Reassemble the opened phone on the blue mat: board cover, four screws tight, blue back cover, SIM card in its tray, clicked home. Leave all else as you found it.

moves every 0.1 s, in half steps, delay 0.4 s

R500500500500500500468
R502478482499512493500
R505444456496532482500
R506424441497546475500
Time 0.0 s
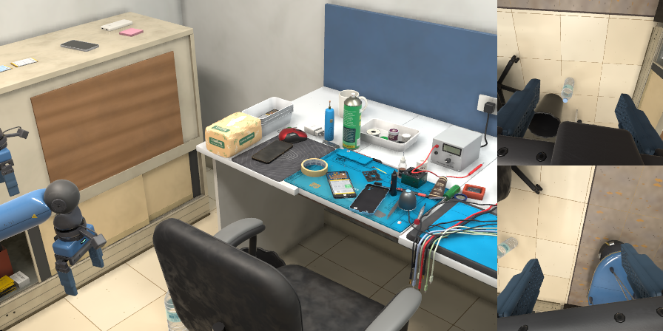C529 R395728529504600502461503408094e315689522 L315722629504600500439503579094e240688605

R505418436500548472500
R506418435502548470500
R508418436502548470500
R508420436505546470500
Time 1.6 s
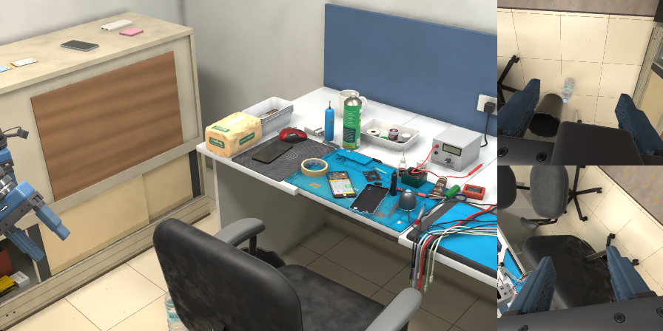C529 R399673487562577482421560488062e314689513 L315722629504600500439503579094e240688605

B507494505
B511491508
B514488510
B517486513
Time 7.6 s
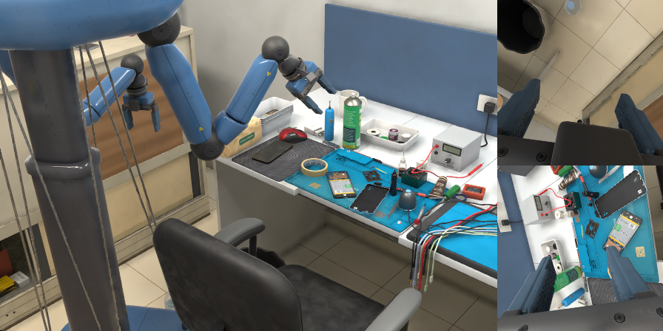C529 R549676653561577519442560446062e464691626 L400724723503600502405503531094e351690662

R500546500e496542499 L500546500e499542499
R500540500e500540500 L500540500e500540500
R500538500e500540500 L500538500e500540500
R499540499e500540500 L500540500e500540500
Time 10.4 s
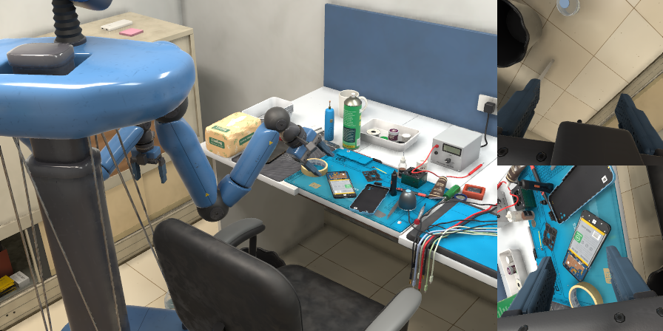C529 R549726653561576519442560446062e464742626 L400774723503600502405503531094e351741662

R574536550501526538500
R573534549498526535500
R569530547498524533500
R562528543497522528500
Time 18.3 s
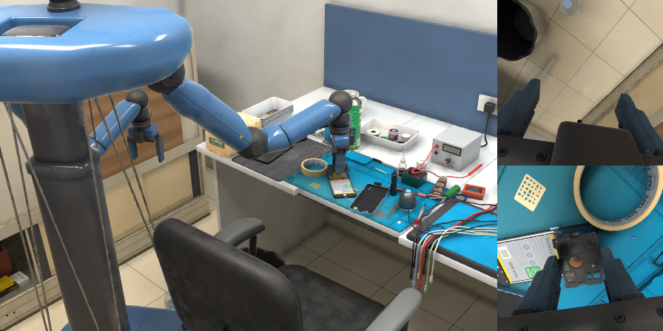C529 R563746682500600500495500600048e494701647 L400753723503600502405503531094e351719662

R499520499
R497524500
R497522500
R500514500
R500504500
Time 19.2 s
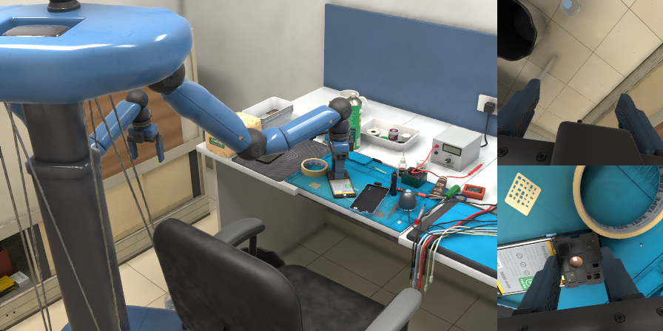C529 R563752682500600500494500600048e493702646 L400753723503600502405503531094e351719662

R500498500
hold
hold
R500500500
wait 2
R500504500500498500494
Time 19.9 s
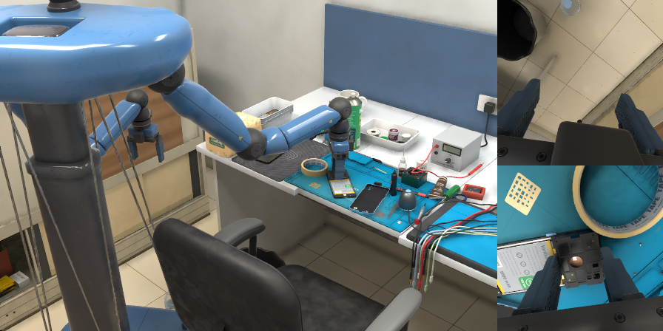C529 R563752682500600500494500600048e493702646 L400753723503600502405503531094e351719662

R500506500500498500510
R500504500
hold
hold
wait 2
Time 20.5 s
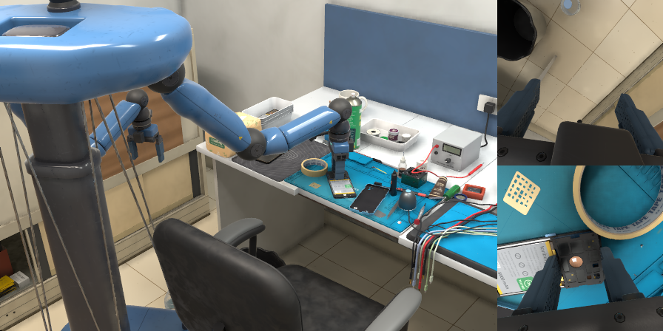C529 R563753683500600500493500600048e493702646 L400753723503600502405503531094e351719662

hold
R499492499
R499486499500500500460
R500488500500502500460
R501494499499502499460
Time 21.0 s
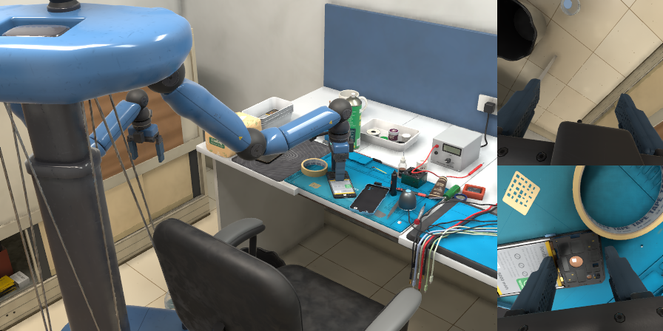C529 R563753683500600500493500600058e493702646 L400753723503600502405503531094e351719662

R501498499499500499460
hold
hold
R500500500
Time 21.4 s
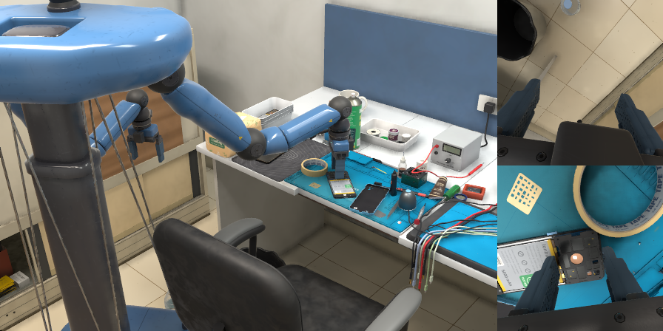C529 R563750682500600500494500600039e493702646 L400753723503600502405503531094e351719662

R500504500
R500510500
R500512500
R500510500
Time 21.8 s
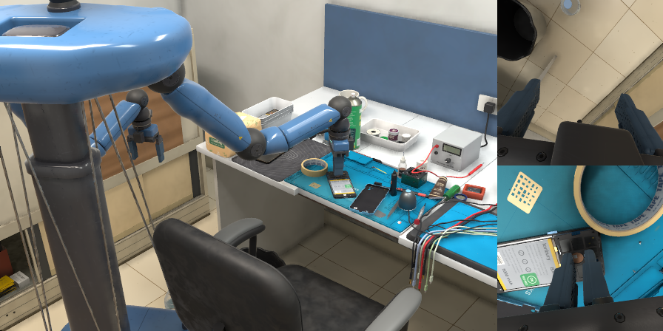C529 R563751682500600499494501600013e493702646 L400753723503600502405503531094e351719662

R499510499
R499514499
R499518499
R499522499
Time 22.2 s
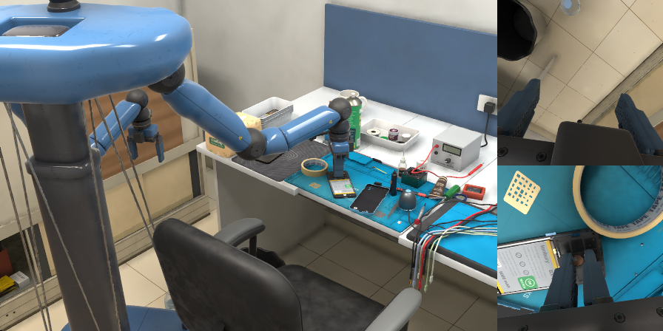C529 R563752682500600499494501600013e493702646 L400753723503600502405503531094e351719662

hold
hold
hold
R500508500
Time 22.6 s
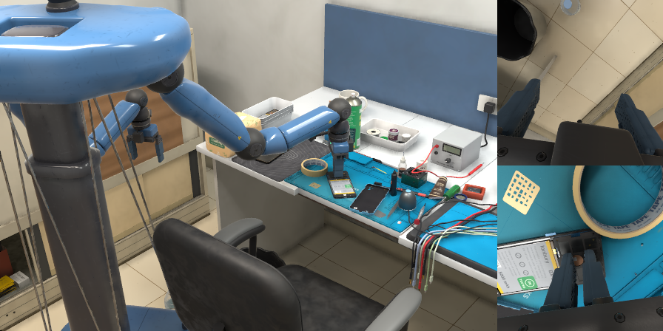C529 R563752682501600500494500600013e493702646 L399753723504600502405503531094e351719662

R500496500500500500540
R500484500500500500540
R499472499500500500540
R499468499500500500540
R499474499500500500540
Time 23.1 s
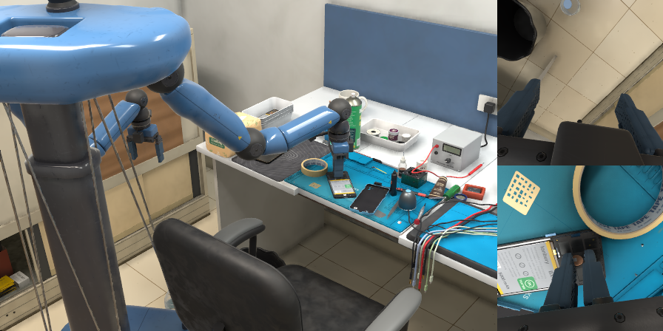C529 R563752682500600500494500600013e493702646 L400753723503600502405503531094e351719662

R500486500500500500531
R501496501
hold
hold
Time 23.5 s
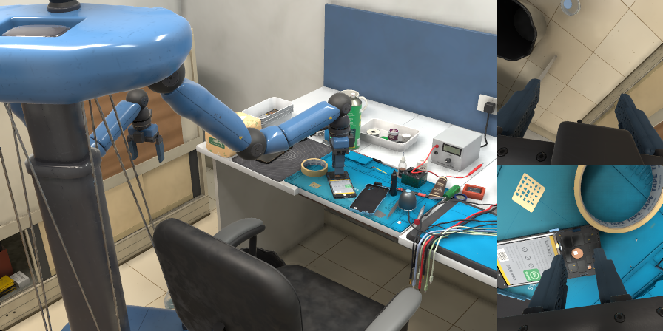C529 R563746682500600500494500600049e493702646 L400753723503600502405503531094e352719662

hold
R496502521500500500460
R494504545500500500460
R492506555500500500460
R491508551
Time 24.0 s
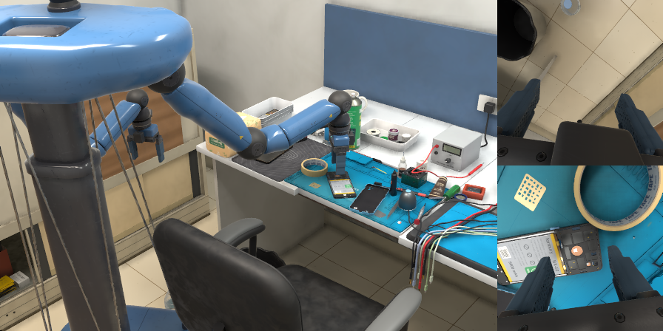C529 R563746682500600500494500600065e493701647 L400753723503600502405503531094e352719662

R493514532501502499460
R493522515 L499500499
R491520506
R489514500
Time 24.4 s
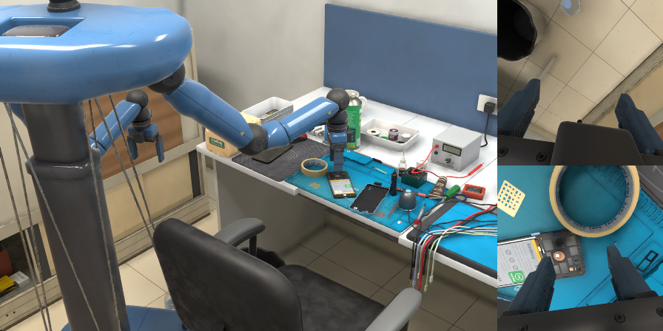C529 R562747692500600499494501600048e494698652 L400753723503600502405503531094e351719662

R484506498
R482500498
R482498498
R484500498499498501506
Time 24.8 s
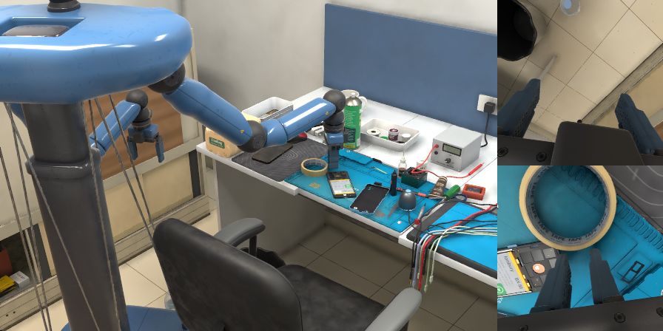C529 R560751695501600500495500600018e492700652 L400753723503600502405503531094e351719662

R499496504500496503500
R511490511500494503500
R510486524500486503500
R501486533500480506500
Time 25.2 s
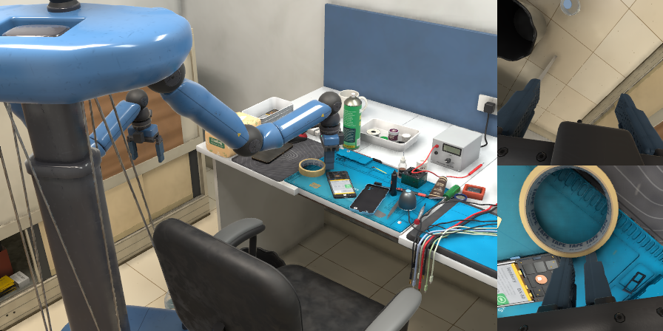C529 R556752695501600500495500600016e490702651 L400753723503600502405503531094e351719662

R500488523499486504500
hold
hold
hold
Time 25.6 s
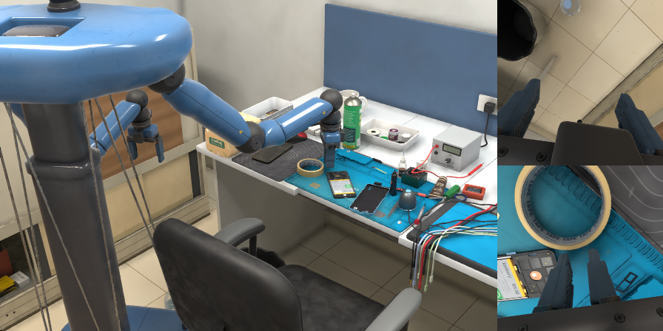C529 R558750699498600500486500599022e493697655 L400753723503600502405503531094e351719662

R501516499503500500488
R500532497
R500528497500498500500
R500516500
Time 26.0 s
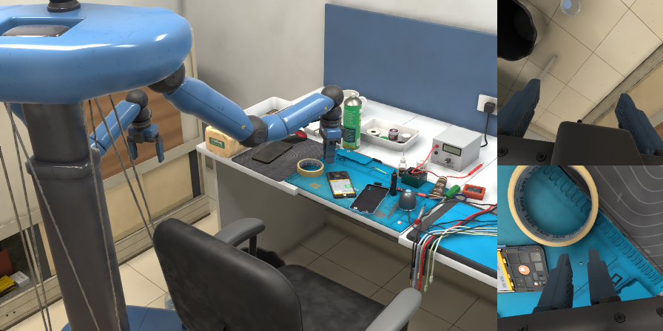C529 R558749700497600499482501598022e494696656 L400753723503600502405503531094e351719662

R500506500
hold
R499500499500500500497
hold
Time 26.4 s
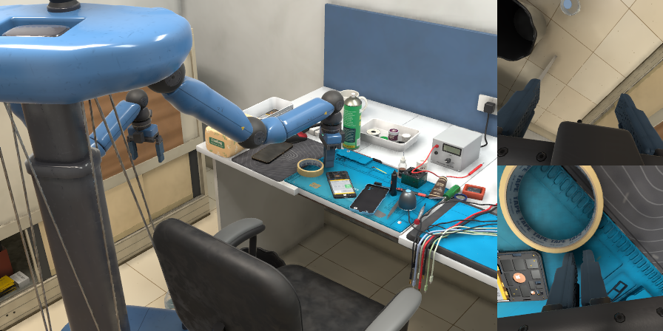C529 R558754700497600500482500598009e494697655 L400753723503600502405503531094e351719662

R500500500500500500497
hold
hold
hold
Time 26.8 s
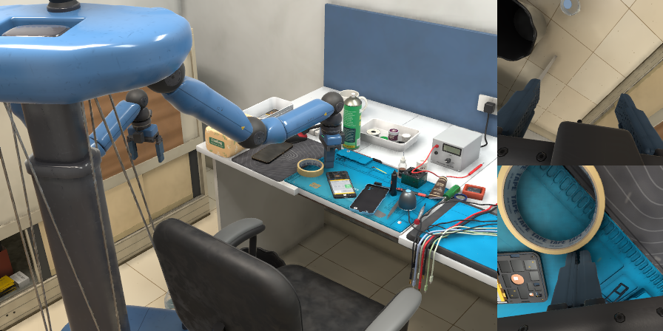C529 R558754700497600500481500598003e493697655 L400753723503600502405503531094e351719662

R500482500
R501464499503504500500
R509464492514524500500
R519478482528546500500
R529488475538562505500
